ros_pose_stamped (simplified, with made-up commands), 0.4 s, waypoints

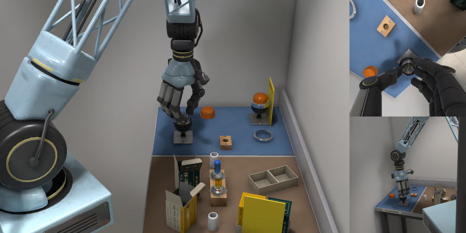R 610 204 97, -1 0 -100, -100 1 1, 29, tips 0 -25 175, 30 20 177, 0 27 178, -30 20 177. Camera -147 -747 803, 52 68 -51, 79 -62 -2
pose: {position: {x: 0.6097, y: 0.2038, z: 0.0975}, orientation: {x: 0.704, y: -0.710, z: -0.003, w: 0.002}}
gripper: {position: 0.0291}
thumb: {thumb_x: 0.0000, thumb_y: -0.0253, thumb_z: 0.1750}
index: {index_x: 0.0303, index_y: 0.0201, index_z: 0.1767}
middle: {middle_x: 0.0000, middle_y: 0.0270, middle_z: 0.1780}
ring: {ring_x: -0.0303, ring_y: 0.0201, ring_z: 0.1767}

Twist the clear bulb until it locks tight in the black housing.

pose: {position: {x: 0.6086, y: 0.2038, z: 0.1074}, orientation: {x: 0.707, y: -0.707, z: -0.001, w: 0.001}}
gripper: {position: 0.0173}
thumb: {thumb_x: 0.0000, thumb_y: -0.0197, thumb_z: 0.1758}
index: {index_x: 0.0303, index_y: 0.0166, index_z: 0.1781}
middle: {middle_x: 0.0000, middle_y: 0.0201, middle_z: 0.1782}
ring: {ring_x: -0.0303, ring_y: 0.0166, ring_z: 0.1781}
